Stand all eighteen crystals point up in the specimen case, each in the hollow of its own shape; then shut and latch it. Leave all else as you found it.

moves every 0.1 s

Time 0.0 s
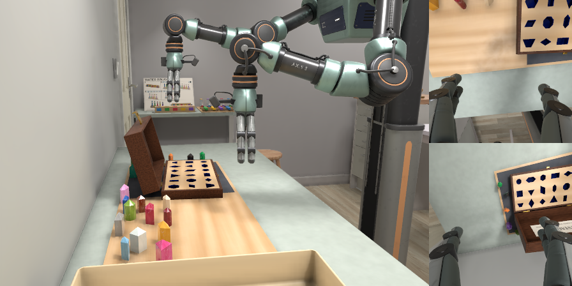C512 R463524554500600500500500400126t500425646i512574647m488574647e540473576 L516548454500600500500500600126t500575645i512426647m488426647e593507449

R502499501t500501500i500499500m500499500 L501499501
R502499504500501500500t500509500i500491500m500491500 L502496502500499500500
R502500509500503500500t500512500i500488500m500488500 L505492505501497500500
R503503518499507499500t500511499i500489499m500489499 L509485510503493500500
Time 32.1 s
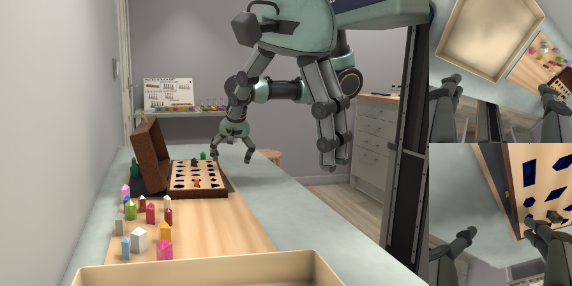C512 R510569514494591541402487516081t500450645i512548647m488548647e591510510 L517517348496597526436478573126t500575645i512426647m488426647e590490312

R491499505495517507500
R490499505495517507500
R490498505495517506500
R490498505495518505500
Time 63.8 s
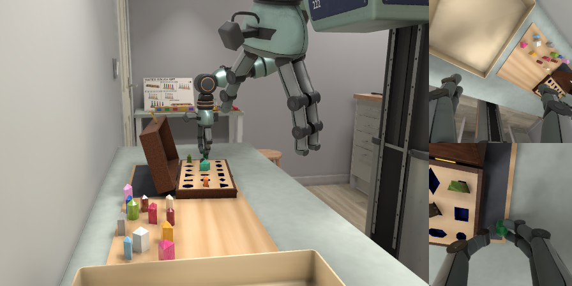C512 R490571552500600500471500596010t500486645i512512646m488513647e563486568 L514517364496597526436478573126t500575645i512426647m488426647e588490328

R506480481500496500500
R510488470500494500500
R513495459500492500500
R516498450500491500500
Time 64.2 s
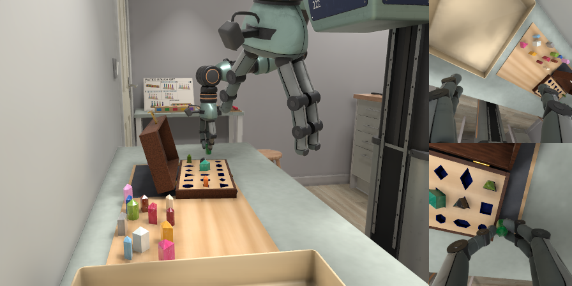C512 R493565540500600500463500593010t500486645i512512647m488513647e566487566 L514517364496597525436478573126t500575645i512426647m488426647e588490328

R517499445500490500500
R517498445500489500500
R514499452500490500500
R513501459500492500500
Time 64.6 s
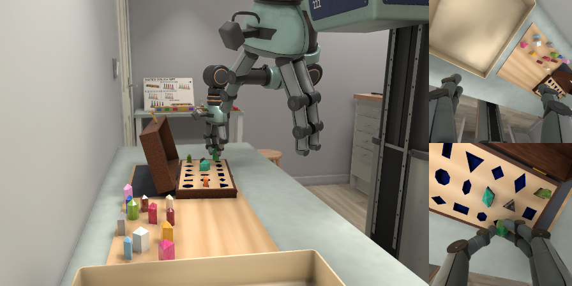C512 R500565518500600500450499587010t500486645i512512647m488513647e574504546 L515517363496597526436478573126t500575645i512426647m488426647e588490328

R509502471500494500500
R506502483500496499500
R503502493
R502501499499500500500
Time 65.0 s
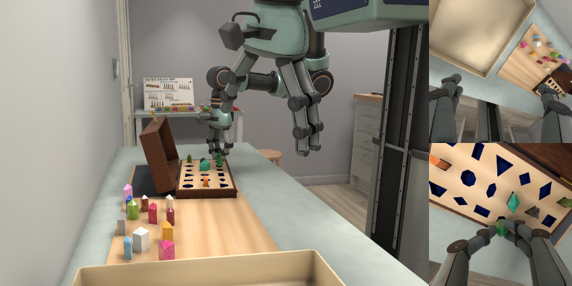C512 R502566509500600501445500583010t500485645i512512647m488513647e578510533 L514517363496597526436478573126t500575645i512426647m488426647e588490328

R501500501
hold
hold
hold
